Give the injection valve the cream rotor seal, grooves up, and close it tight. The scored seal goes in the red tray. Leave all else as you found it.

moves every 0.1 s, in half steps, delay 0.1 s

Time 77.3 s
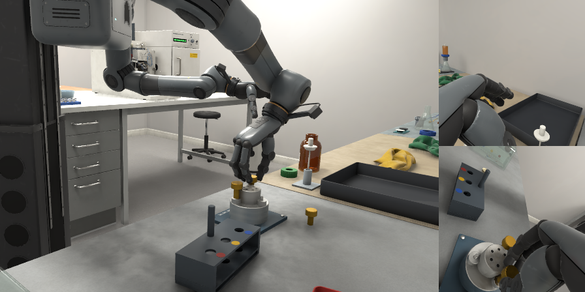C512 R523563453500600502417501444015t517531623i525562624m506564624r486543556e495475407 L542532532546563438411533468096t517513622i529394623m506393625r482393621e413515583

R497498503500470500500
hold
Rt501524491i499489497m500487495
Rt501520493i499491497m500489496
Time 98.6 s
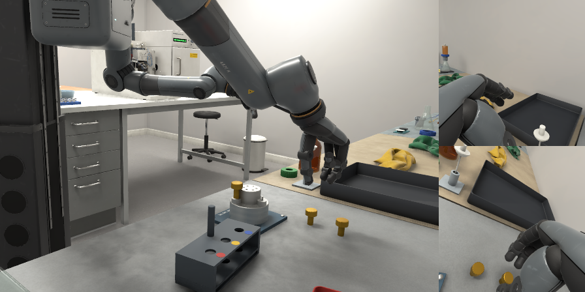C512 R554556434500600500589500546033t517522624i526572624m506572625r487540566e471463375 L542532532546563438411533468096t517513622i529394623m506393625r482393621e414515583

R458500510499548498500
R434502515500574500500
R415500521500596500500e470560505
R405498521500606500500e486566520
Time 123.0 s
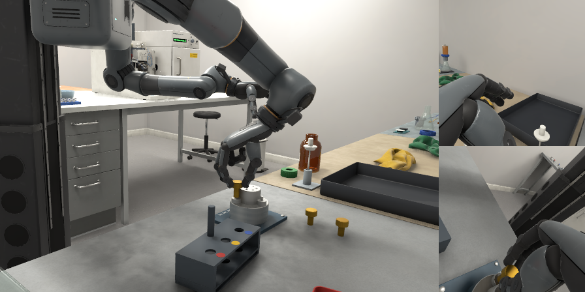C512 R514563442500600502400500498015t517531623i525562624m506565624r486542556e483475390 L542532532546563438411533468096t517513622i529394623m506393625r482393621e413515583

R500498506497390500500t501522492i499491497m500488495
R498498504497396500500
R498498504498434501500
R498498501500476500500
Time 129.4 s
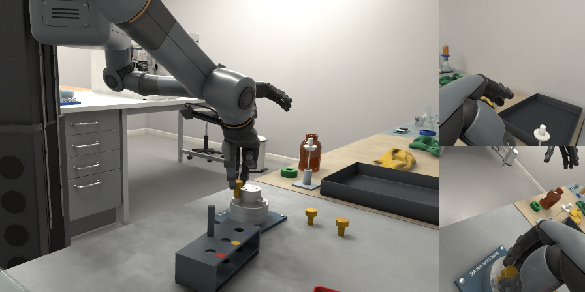C512 R513562442501600500528500596016t518531623i525562624m506565624r486542556e455465367 L542532532546563438411533468096t517513622i529394623m506393625r482393621e413515583

R506500498500416503500t500521493i499490497m500488495
R507500499500398500500t500520493
R506500500500390500500t500518494i499492497m500489496
R507498502498388501500t500515495i500493498m500491497
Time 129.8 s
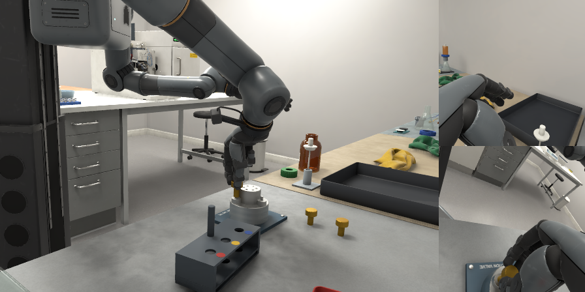C512 R513562442501600500467500595015t518531623i525562624m506564624r486543556e465469373 L542532532546563438411533468096t517513622i529394623m506393625r482393621e413515583

R507500502498388501500t499513496i500494498m500492497
R505500503500388500500t499512496i500495498m500493497e565514560
R504498505500388500500t499511497i500495499m500492497
R504498505498390501500t499513496
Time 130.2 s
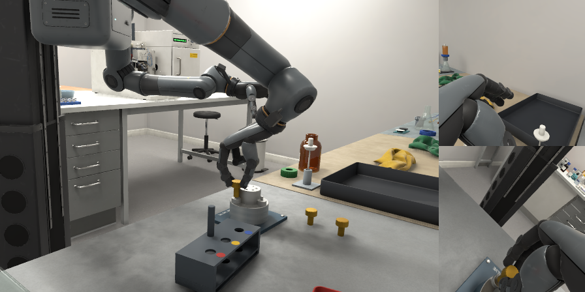C512 R514562441501600502408500539016t517531623i525562624m506565624r486543556e478474384 L542532532546563438411533468096t517513622i529394623m506393625r482393621e414515583

R502498506497388500500t500518494i499492498m500489496
R502498506499388498500t500519494e534494539
R500498506500388500500t500517494m500490496
R500498506500396500500t500516495i500494498
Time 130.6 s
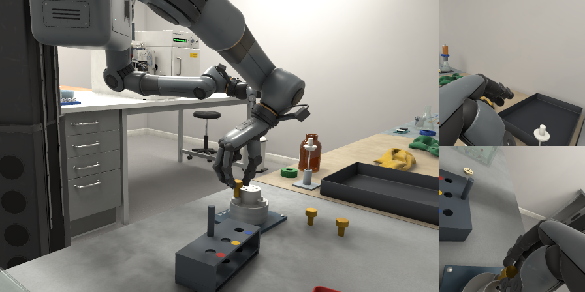C512 R514562442500600502409501458015t517531623i525561624m506564624r486543556e487475394 L542532532546563438411533468096t517513622i529394623m506393625r482393621e414515583

R500498506497434500500t500515496m500491497
Rt500514496i500495498m500492497
R497500503500496500500t500513496
Rt500512496m500493497
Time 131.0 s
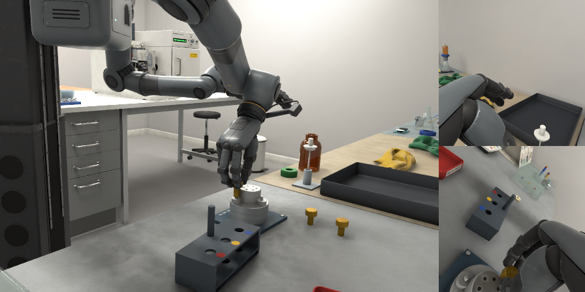C512 R515562442500600501440500420016t517531623i525562624m506565625r486543556e489474397 L542532532546563438411533468096t517513622i529394623m506393625r482393621e414515583

Rt500509498i500497499m500494498
Rt500503500i500499500m500498500
R497498503500508500500t500499500i500501500m500501500
R498500501500534500500t500499500i500501500
R498500501500564500500t500499500i500502500m500502500
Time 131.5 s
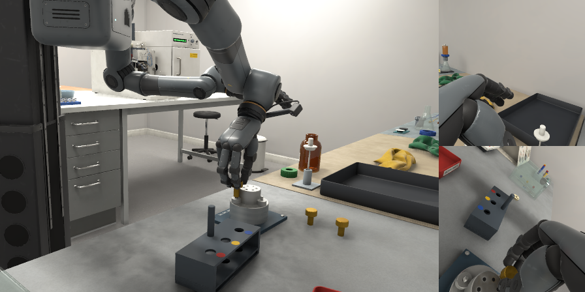C512 R514562442500600501436501423019t517529624i525563624m506566625r486543556e489474396 L542532532546563438411533468096t517513622i529394623m506393625r482393621e414515583

R498500501500588500500t500498500i500502500m500503500
R499500498500602500500t500497500i500503500m500503500e479504476
R499500498500608500500
R499498498500610500500t500499500
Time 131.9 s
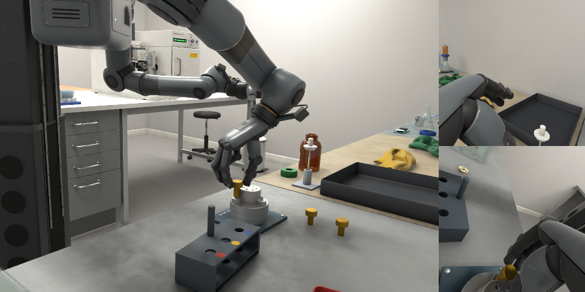C512 R514562442501600501402501481024t517526624i525566624m506569625r486543556e486476393 L542532532546563438411533468096t517513622i529394623m506393625r482393621e413515583

R499500498500610500500i500501500r500499503e457492450
R499500498502610499500i500501500r500498506
R497500500502608499500i500501500r500498508
R497500500502608499500t500499500i500501500e438476443
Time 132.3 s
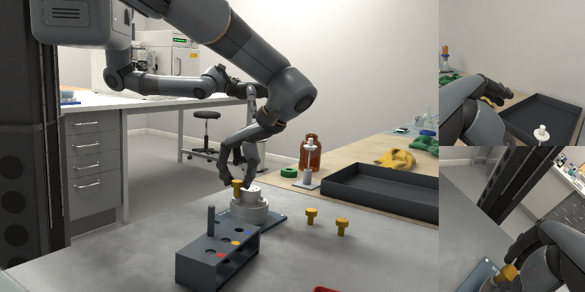C512 R514562442501600500421501561026t517526624i525567625m506569625r487541560e477474383 L542532532546563438411533468096t517513622i529394623m506393625r482393621e413515583

R497500500502610499500r500500504
R498498501502608499500r500500503
R498498501502592499500
R498500501502578499500
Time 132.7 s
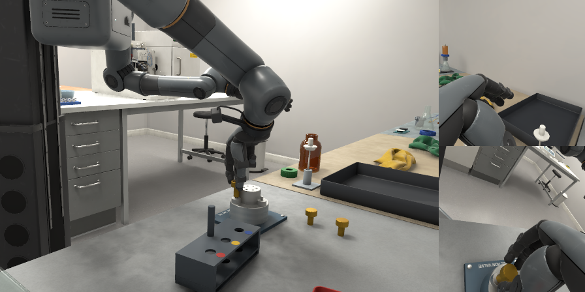C512 R514562442500600499489501599027t517525624i525568625m506569625r487540566e463469371 L542532532546563438411533468096t517513622i529394623m506393625r482393621e414515583

R498502501502572499500
R498500504502566499500e445512482
R495498507502564499500e427544486
R495498504500564497500e422562496
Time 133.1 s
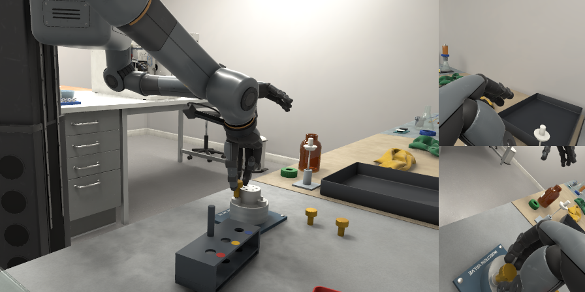C512 R514562442499600500541500591027t517525624i525568625m506569625r487540567e453467367 L542532532546563438411533468096t517513622i529394623m506393625r482393621e414515583

R497500505500570497500
R500500506499582498500
R503500503497594497500
R504498502497604497500
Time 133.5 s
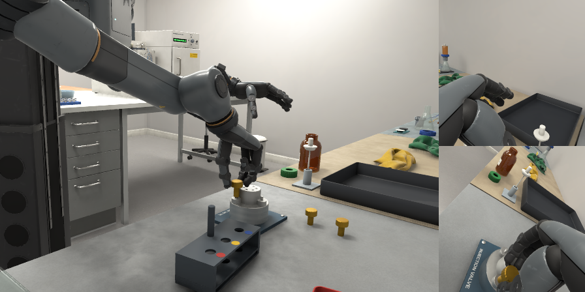C512 R514562442499600500584501554027t517525624i525568625m506569625r487540567e435483368 L542532532546563438411533468096t517513622i529394623m506393625r482393621e414515583

R503498500497610497500
R503498500497612497500
R501498502496612498500e482596623
R503496503497610500500
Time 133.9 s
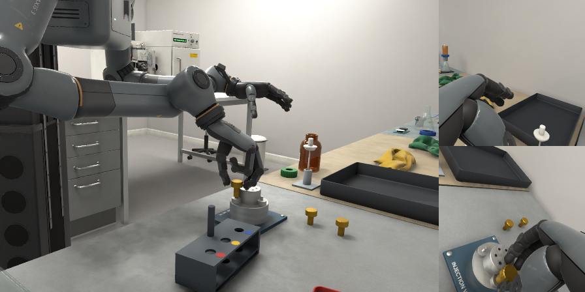C512 R514563442500600501597500474027t517525624i525568625m506569625r487540567e419510389 L542532532546563438411533468096t517513622i529394623m506393625r482393621e414515583

R503496503497596500500
R501496504497556500500
hold
hold
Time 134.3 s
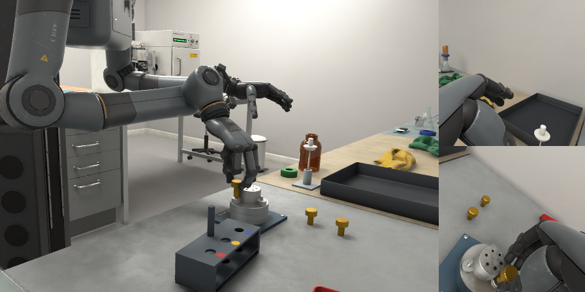C512 R514562442500600500568500427027t517525624i525568625m506569625r487540567e421522411 L542532533546563438411533468096t517513622i529394623m506393625r482393621e413515583

hold
hold
R500500500t500504500i500497500m500496500
R500500500500492500500t500507499m500497499
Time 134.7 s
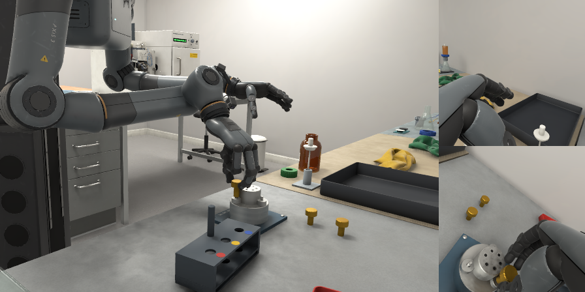C512 R514562442500600500568500427027t517525624i525568625m506569625r487540567e421522411 L542532532546563438411533468096t517513622i529394623m506393625r482393621e413515583

R499500498500466500500t502524493i499489497m500488496r500500498e493482456
R499500498500436500500t500501500i500499500m500499500r500500501
R497500497500412500500t501516495i499493498m500491497r500500499
R497500497500396500500t502531486i499486495m500485493r500500497e497422381
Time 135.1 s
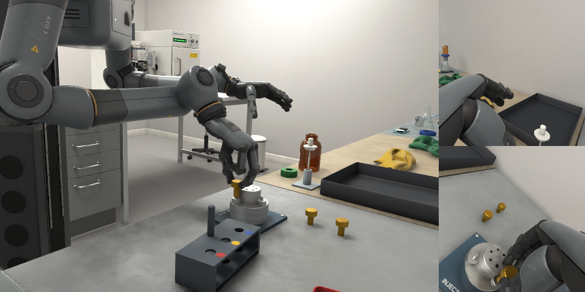C512 R514562442500600499589500454018t518530623i525564624m506565624r487540566e420518403 L542532533546563438411533468096t517513622i529394623m506393625r482393621e413515583

R499500498502390499500t503537482i499482493m500482491r500500497
R500500497502390499500t502532486i499486495m500484493r500500497
R500500497501388502500t502529488r500500497
R502500499501390502500t501525490i499489497m500487495e604362418
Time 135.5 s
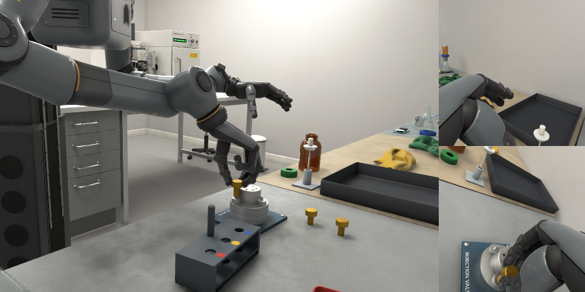C512 R513562443501600499594500534014t518532623i525562623m506565624r487540563e423499378 L542532532546563438411533468096t517513622i529394623m506393625r482393621e414515583

R503500497503408500500t501519493i499493498m500489496r500500497
R503500497503428500500t500514496i500497500m500493498r500500497
R505500496500434500500t499510497i500499499m500495498
R505500496500436500500t499507498i500499500m500496499r500501498
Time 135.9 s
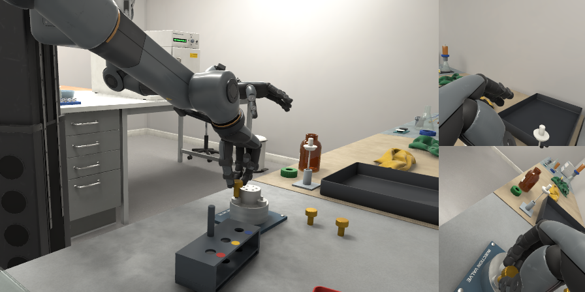C512 R513562442501600500554500584016t518531623i525562624m506565624r487540559e443474366 L542532532546563438411533468096t517513622i529394623m506393625r482393621e413515583

R506500495500436500500t499505499i500501500m500497499r500501498
R505500496500434500500t499506499i500499500m500496499r500501499
R504500499500428500500t499511497i500496499m500493498r500501500
R504500499501412502500t499514495i500494498m500491497r500501500
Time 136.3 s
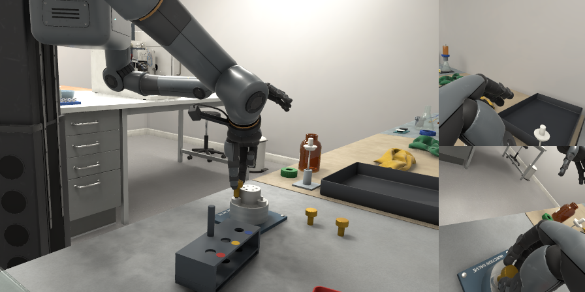C512 R513562442502600500508500600017t518531623i525564624m506565624r487541557e457465368 L542532532546563438411533468096t517513622i529394623m506393625r482393621e413515583

R506500500500396503500t499513496m500492497
R506500500498390501500m500491497r500501499
R504500502500388500500t499514496i500494499
R505500503500388500500t499517495i500493498m500490496
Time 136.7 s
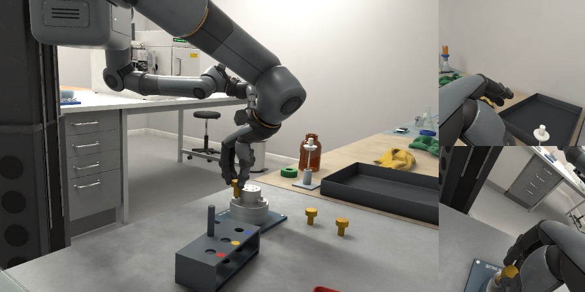C512 R514562441501600501437500577016t518531623i525563624m506565624r486543557e468472376 L542532532546563438411533468096t517513622i529394623m506393625r482393621e413515583

R505500503498388501500t499516495e564514561
R504500505498388501500t499515495i500494498m500491497
R502500506498388501500t499512497i500496499m500493498
R501500504500388500500t499510497i500497499
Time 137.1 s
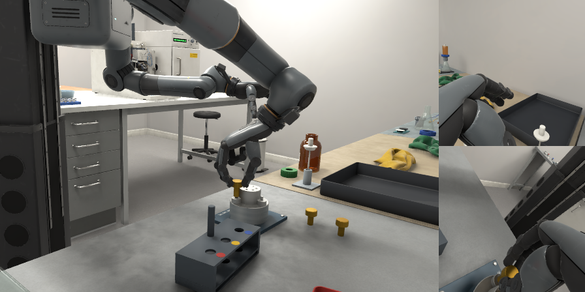C512 R514562442501600501400500505016t517531623i525562624m506565624r486543557e481476388 L542532532546563438411533468096t517513622i529394623m506393625r482393621e413515583

R500500506499388498500t498509497m500494498e531496536
R500500506499388498500t498508498i500498500
R500498503498402501500t499507498
R500494503498444501500t500509498m500493498e513482509
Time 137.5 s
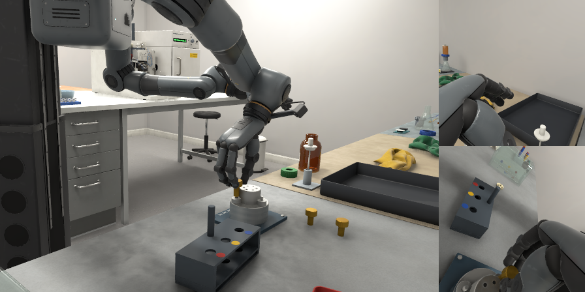C512 R514562442500600502428501430017t516531623i525562624m506565625r486543557e488475395 L542532533546563438411533468096t517513622i529394623m506393625r482393621e413515583

R500488503t501508498m500494498e512476505
R500482500t501506499i500499500m500495499e510474499
R499476498t500503500i500500499m500496499e506474495
R500470500t500502500i500501500r500499502
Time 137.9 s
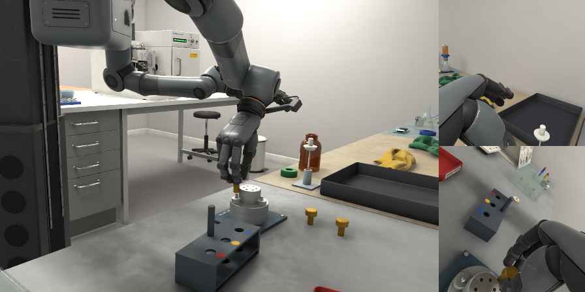C512 R514559443500600501440501420017t516530623i525563625m506566625r486543557e490471396 L542532532546563438411533468096t517513622i529394623m506393625r482393621e413515583

R500470500r500499503
R500476500t500502499m500497498r500499504
R500486500m500497499r500499503
R500494500t501502499r500499503
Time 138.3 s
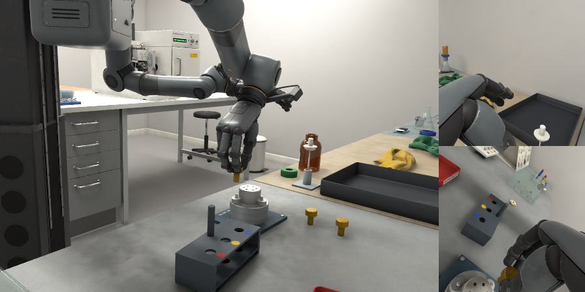C512 R514554442500600501440501420019t516529624i525564625m506565625r487542560e490467395 L542532532546563438411533468096t517513622i529394623m506393625r482393621e414515583

hold
Rt501506498i500498499m500496498
Rt500510498i500496499m500494498r500500498
Rt500512497i500495498m500493497
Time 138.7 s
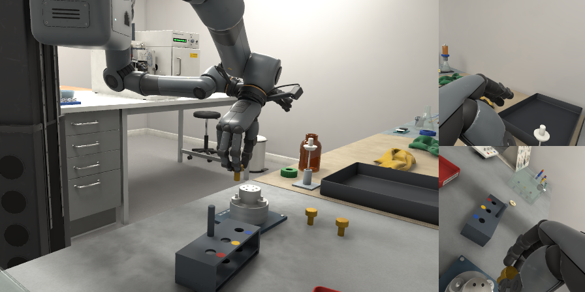C512 R514553442500600501440501420018t517529623i525563624m506565625r487541562e490467395 L542532532546563438411533468096t517513622i529394623m506393625r482393621e414515583

Rt501517495i499493498m500490496r500500497
Rr500501497
R497500500t502515496i500495499m500491497
Rt501513497i500496499r500501498
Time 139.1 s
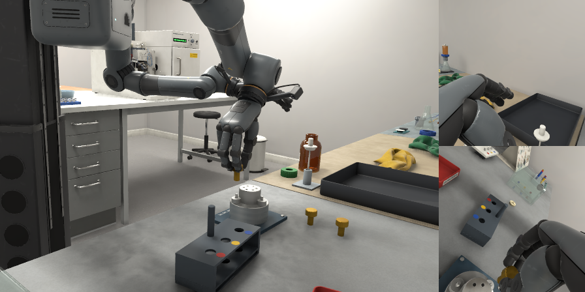C512 R514553442500600501440501420016t517531623i525562624m506565625r487541558e490467395 L542532532546563438411533468096t517513622i529394623m506393625r482393621e414515583

Rt501511497m500492497r500501498
Rt501509497i500497499m500493497
Rt500505499i500499500m500495498
R502500511500518500500t500503499i500501500m500496498r500500501
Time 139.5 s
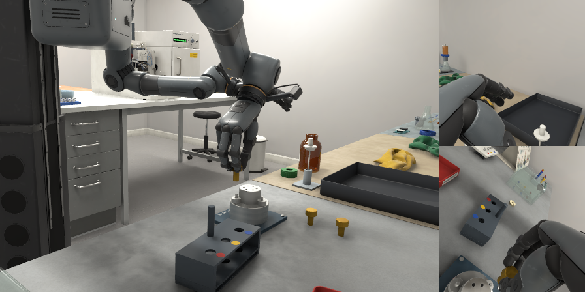C512 R514553442500600501440501420016t517530623i525562624m506565625r486543556e490467395 L542532532546563438411533468096t517513622i529394623m506393625r482393621e413515583

R502500527500544500500r500499502
R501500541500568500500t500503499m500497499r500499503
R503502550500586500500t501506499i500499500m500496499
R503502556500594500500t501510498i500496499m500494498e501516510
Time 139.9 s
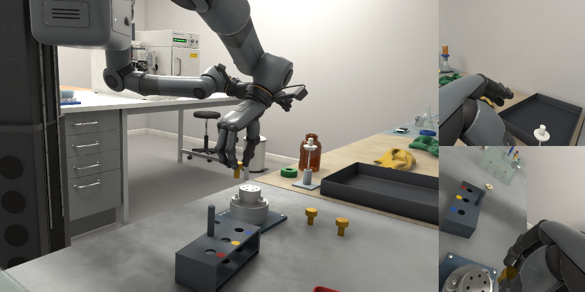C512 R515553449500600501414501449018t517529623i525563624m506565625r487542559e491470397 L542532532546563438411533468096t517513622i529394623m506393625r482393621e413515583

R503502556500596500500t502516495i499494498m500491496r500500499e494512500
R504500557502596499500t501514496r500501498e488512489
R502502557502596499500t501510497i500496499m500492497e482512479
R502502557502596499500e478508471
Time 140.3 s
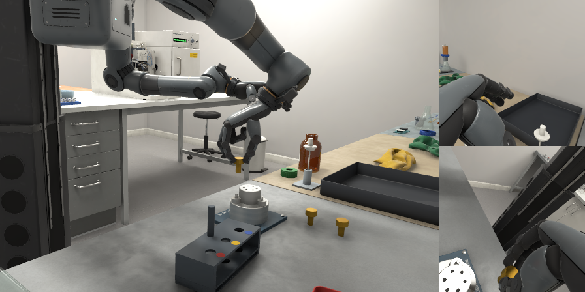C512 R516554461501600500402501519016t517531623i525562624m506565624r487542558e490473398 L542532532546563438411533468096t517513622i529394623m506393625r482393621e413515583

R502502557503596500500i500497500r500500499
R503516556503592500500t500509498
R502536551502584499500m500493498
R499556535502558499500t500507498i500498499m500494498
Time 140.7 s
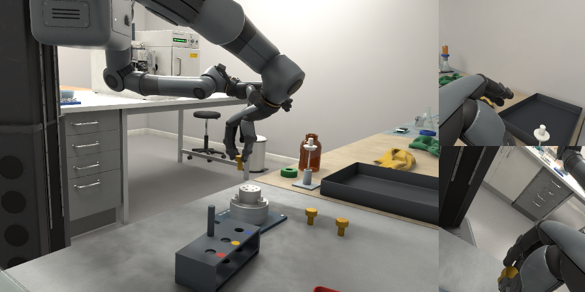C512 R516557474500600500438500578016t517530623i525562624m506565624r486542557e485476392 L542532532546563438411533468096t517513622i529394623m506393625r482393621e414515583

R499570517502528499500t500505499i500499500m500495499
R500570506t500504499i500501500m500496499r500500501e496530517
R500560500t500503499r500500502e499524517
R500546500t500502500m500497499r500499503e499520514
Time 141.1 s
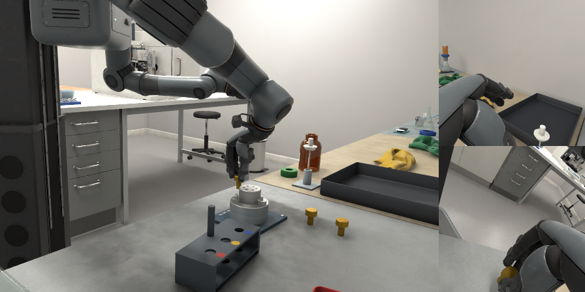C512 R516571477500600501455499589018t517530623i525563625m506565625r486542557e482483394 L542532532546563438411533468096t517513622i529394623m506393625r482393621e414515583

R497534500r500499504
R499520498t500502500
Rm500498499r500499503
Rt500502499r500499502
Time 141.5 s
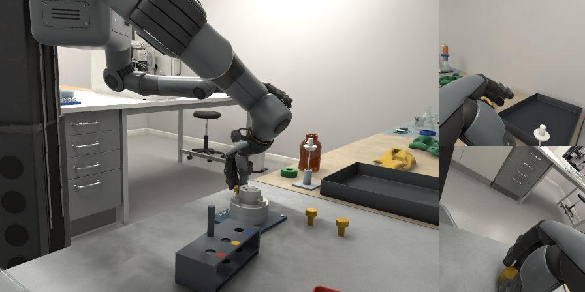C512 R516577477500600501454499589019t517529624i525563624m506565625r487541561e482487396 L542532532546563438411533468096t517513622i529394623m506393625r482393621e414515583

Rr500499502
hold
Rt500501500m500499500
Rt500500501m500501500r500500499
Rt500499500i500501500
Rt500498500i500502500m500502500
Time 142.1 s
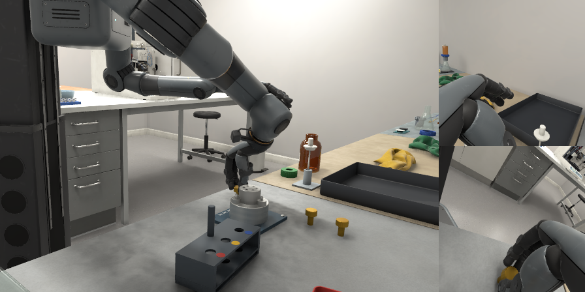C512 R516577477500600501454499589020t517528624i525563624m506565625r487540563e482487396 L542532532546563438411533468096t517513622i529394623m506393625r482393621e414515583

Rt500497500i500503500m500503500
Rt500496500i500505500m500504500
Rt500491500i501510500m500509500r500500502
Rt500490500i501512500m500510500r500500503
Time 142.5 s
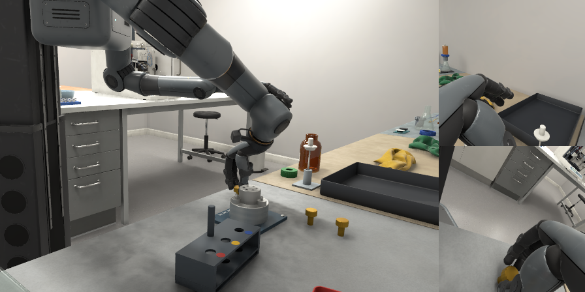C512 R516577477500600501454500589025t517525624i525566624m506568625r487540562e482487396 L542532532546563438411533468096t517513622i529394623m506393625r482393621e414515583

Rr500500504
hold
hold
hold
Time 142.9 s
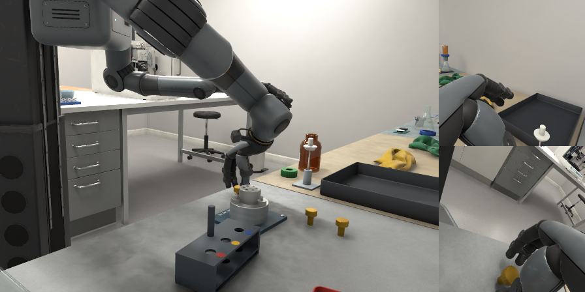C512 R516577477500600501454500589046t517516624i526578624m506578625r487540566e482487396 L542532532546563438411533468096t517513622i529394623m506393625r482393621e414515583

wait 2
R500484500500502500500
R500462500500504500500
R500444500500528500500
R499438498499564498500
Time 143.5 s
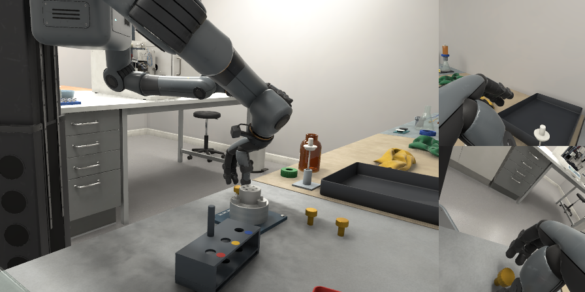C512 R517573477501600501456500590046t517515624i526578624m506578625r487540566e482485394 L542532532546563438411533468096t517513622i529394623m506393625r482393621e414515583

R496438498500584500500e445480434
R494442500503590500500e413530445
R499452490503596500500e387568460
R509472455500602500500e373570469
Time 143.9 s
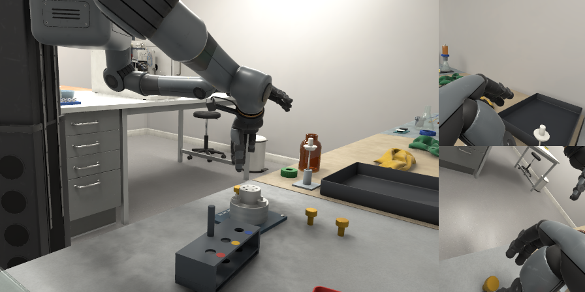C512 R516560477500600500510500600046t517515624i526578624m506578625r487540566e470483382 L542532532546563438411533468096t517513622i529394623m506393625r482393621e414515583

R514492424500606500500
R515506410499606498500
R514510409499602498500
R513510417499590498500
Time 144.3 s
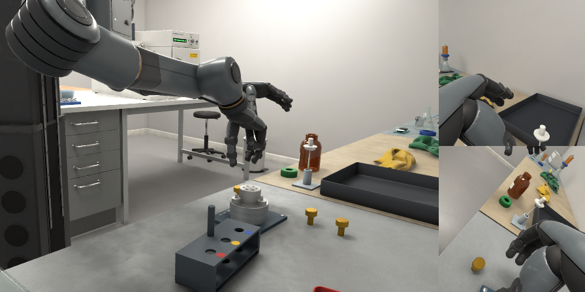C512 R518556463500600500577500564046t517515624i526578624m506578625r487540566e444496378 L542532532546563438411533468096t517513622i529394623m506393625r482393621e414515583

R511510430497576500500
R508508445497560500500
R506508461498544501500
R503506479498522501500
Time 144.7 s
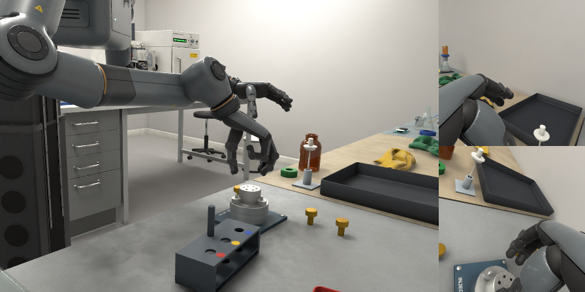C512 R521557448501600501599499512046t517515624i526578624m506578625r487540566e430504383 L542532532546563438411533468096t517513622i529394623m506393625r482393621e414515583

hold
hold
hold
R499522498t500497500i500503500m500503500
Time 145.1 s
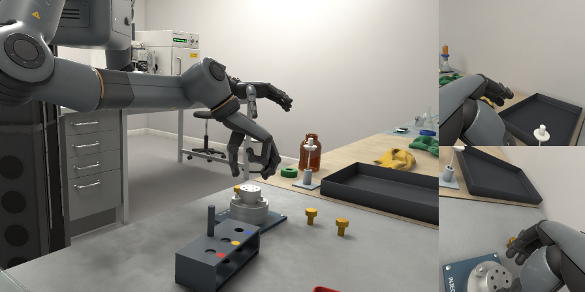C512 R521558445501600500600499502046t517515624i526578624m506578625r487540566e429506384 L542532532546563438411533468096t517513622i529394623m506393625r482393621e413515583

R499544498500502500500t500495500i500505500m500505500
R500546500
R502536499
R500520500
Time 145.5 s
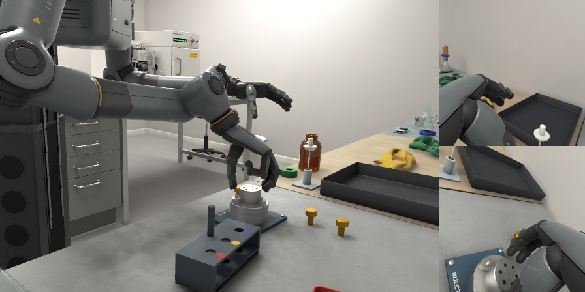C512 R521566445500600500600500501055t517511624i527583624m506583625r487540566e428508386 L542532532546563438411533468096t517513622i529394623m506393625r482393621e413515583

hold
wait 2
Rt500506500i500495500m500495500
hold
Ri500495500m500495500
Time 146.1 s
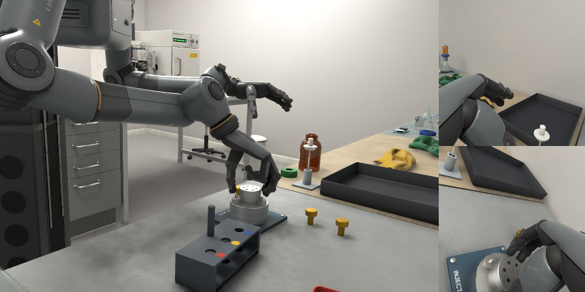C512 R521567445500600500600500501054t517511624i527582624m506582625r487540566e427509387 L542532532546563438411533468096t517513622i529394623m506393625r482393621e413515583

Rt500504500i500495500m500495500
Rt500504500i500495500m500495500
Rt500504499i500498500m500497499
Rt502526493i499489498m500488496r500500498
Rt505546482i498479495m500478492r500500497
R500492500t506551476i498474492m500475490
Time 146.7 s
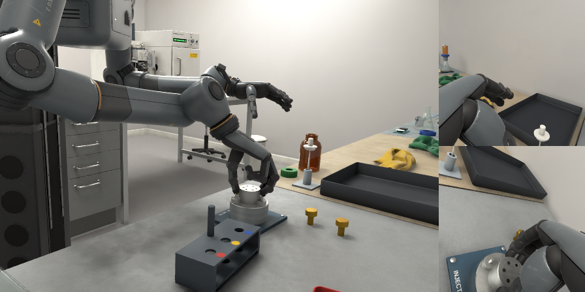C512 R521567445500600500600500501040t517519623i526575624m506576624r487540565e427509387 L542532532546563438411533468096t517513622i529394623m506393625r482393621e413515583

R500480500t505546480i498476493m500476491r500500497
R500464500t505543483m500476492r500500497
R500454500t504536487i498480495m500479493e509488487
R500460500t504529491i499484497m500483495r500500497
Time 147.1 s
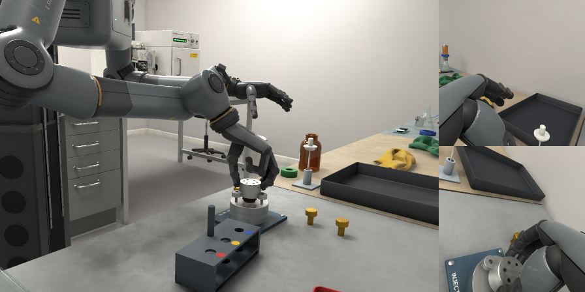C512 R521563445500600500600500501038t516521623i526575624m506576624r487540562e427508386 L542532532546563438411533468096t517513622i529394623m506393625r482393621e413515583

R502478499t504522495i499488498m500487497
Rt503514497i499492499m500491498r500501497
Rt502510499i500494500m500493499r500501497
Rt501508499i500495500m500494499
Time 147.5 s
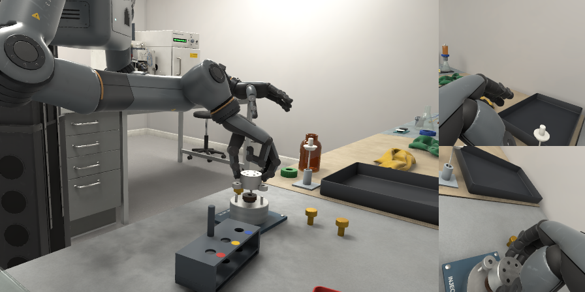C512 R521559445500600500600500501040t517519624i526575625m506576625r487541559e429506384 L542532532546563438411533468096t517513622i529394623m506393625r482393621e414515583

R509498489t501507499i500496499m500495499r500501499
R528498471t501510499i500496499m500495499
R546498450t501513498i500494499m500493498r500501500
R562500434t501519496i499491498m500490497
